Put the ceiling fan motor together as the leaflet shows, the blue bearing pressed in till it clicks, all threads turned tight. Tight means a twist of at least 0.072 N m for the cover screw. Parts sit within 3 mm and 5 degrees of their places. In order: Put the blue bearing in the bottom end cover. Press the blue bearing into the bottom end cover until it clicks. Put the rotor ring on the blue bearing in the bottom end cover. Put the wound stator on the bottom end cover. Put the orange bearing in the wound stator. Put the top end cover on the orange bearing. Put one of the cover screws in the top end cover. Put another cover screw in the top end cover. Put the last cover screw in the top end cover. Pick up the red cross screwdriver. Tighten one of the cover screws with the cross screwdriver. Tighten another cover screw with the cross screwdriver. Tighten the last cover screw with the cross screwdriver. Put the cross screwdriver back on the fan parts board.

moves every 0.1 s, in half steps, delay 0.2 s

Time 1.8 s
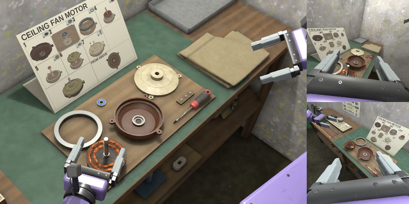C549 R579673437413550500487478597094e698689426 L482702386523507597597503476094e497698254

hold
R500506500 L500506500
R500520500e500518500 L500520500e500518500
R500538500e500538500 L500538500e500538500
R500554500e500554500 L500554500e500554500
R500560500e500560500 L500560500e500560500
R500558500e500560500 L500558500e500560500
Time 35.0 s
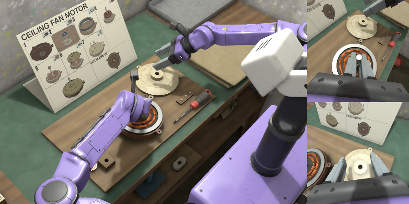C549 R519748514428568510514500599064e633684479 L506747463517570569597500475014e461704348

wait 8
L501498498500500500520
hold
hold
hold
hold
hold
L498494490
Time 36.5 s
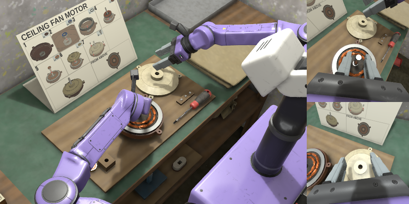C549 R519748514428568510514500599064e633684479 L506746463517570569597501475034e461704348

L494478475
L480468451501504498514
L462470425501512498500
L442490405501522498500
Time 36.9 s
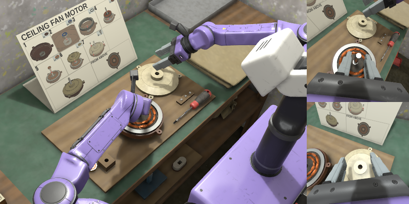C549 R519748514428568510514500599064e633684479 L506744461517570570597500475034e461703347

L425516395501530498500
L417538394501536498500
L413548392501540498500
L410552393501542498500
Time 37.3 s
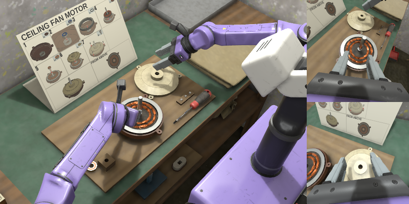C549 R519748514428568510514500599064e633684479 L497743446526569567593500464048e456702332

L409552392501542498500
L410554393501542498500
L412556394501540498500
L429558410501538498500
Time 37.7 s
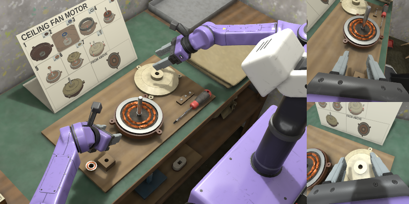C549 R519748514428568510514500599064e633684479 L482751429540569560583500444048e456705314

L453562439501532498500
L477556468501524498500
L492540488
hold
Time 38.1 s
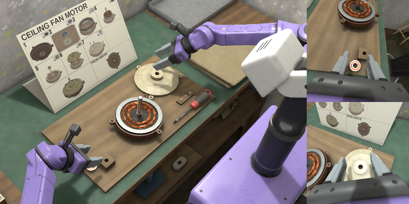C549 R519748513428568510514500599064e633684479 L472761415552568552570500429048e457708306

hold
hold
hold
hold
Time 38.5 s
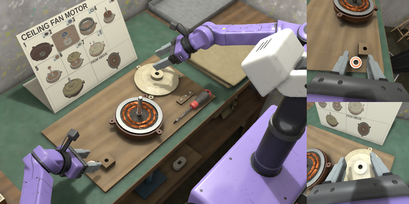C549 R519748514428568510514500599064e633684479 L471764415555568549567500426048e457709307

hold
L501500503
hold
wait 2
L500512500e503512499
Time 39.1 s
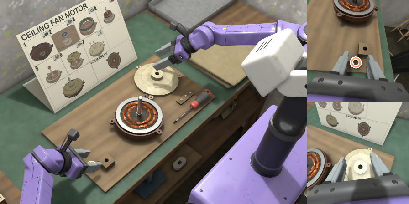C549 R519748514428568510514500599064e633684479 L471764415554568549567500426048e457709307

L500524500
L500534500499500502500
L497532501
L498524499
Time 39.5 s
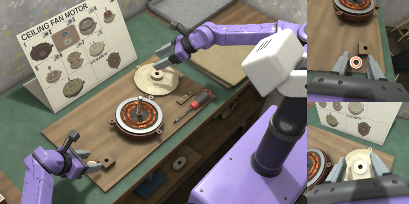C549 R519748514428568510514500599064e633684479 L471767415555568549567500426048e457711307

hold
L500504500
L500500500502500501460
L500500500500500500460
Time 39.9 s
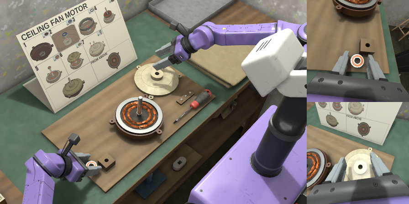C549 R519748514428568510514500599064e633684479 L471770415554568549567500426048e458712308

L500500500500500500460
L500500500500500500490
L500496500500498500490
L500476500500494500490
L502452505500488500500
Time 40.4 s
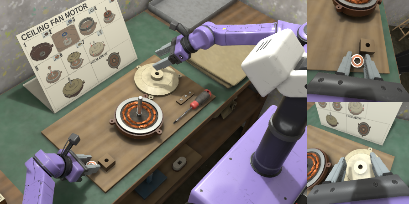C549 R519748514428568510514500599064e633684479 L471770415554568549567500426034e458712308

L514424522500482500500
L529406542500474500500
L544400562500470500500
L554400575500468500500
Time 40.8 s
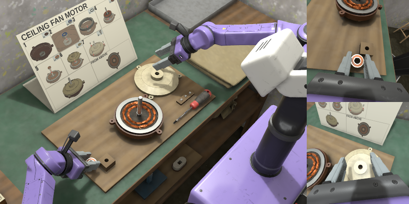C549 R519748514428568510514500599064e633684479 L471764416551568552571500430034e458710306

L564410586502468501500
L569420593503466499500
L576434599503466499500
L578446604501466498500e499476598
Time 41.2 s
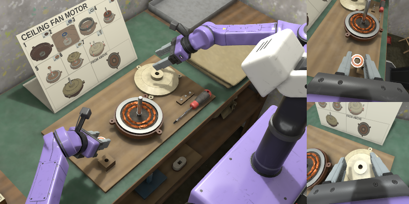C549 R519748514428568510514500599064e633684479 L479749427541569560582500443034e456705310

L581454607500466500500e506476613
L581460607500466500500
L579462607502466501500
L575466600502468501500
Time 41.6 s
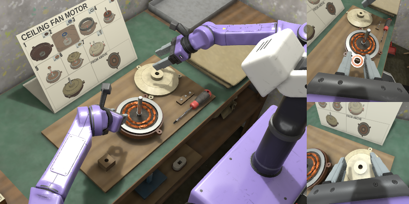C549 R519748514428568510514500599064e633684479 L491739443530569566591500459034e455700325

L561482578502472501500
L541500554500478500500
L522510530
hold
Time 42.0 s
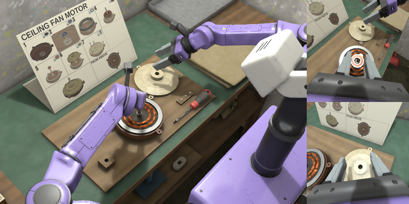C549 R519748514428568510514500599064e634685479 L503734460518568571597500476034e459696344

hold
hold
hold
hold
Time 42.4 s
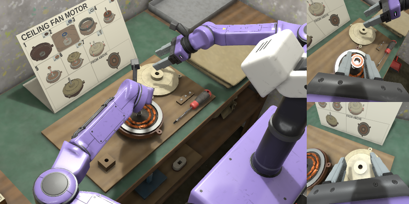C549 R519748514428568510514500599064e634685479 L506735464514569572598500481034e461696349

hold
L499502497
L500506496
L500510496
L501512498
L501514498
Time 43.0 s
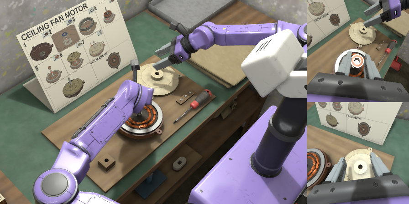C549 R519748514428568510514500599064e634685479 L506736463514569572598500481034e461696349

L500514500
L500512500
hold
hold
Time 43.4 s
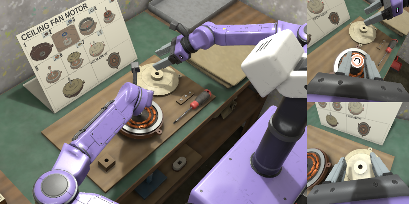C549 R519748514428568510514500599064e634685479 L506738463514569572598500481034e461697349

hold
L501500498
hold
L501502498
L500516500501498498500
L500532500
L500548500
